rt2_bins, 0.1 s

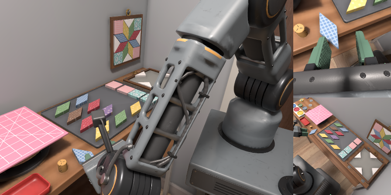R 366 293 53, 69 -55 -47, -48 -83 28, 46. Camera 140 590 409, 34 -81 -47, -90 -43 7

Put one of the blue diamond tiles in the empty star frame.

0 131 127 129 156 127 103 129
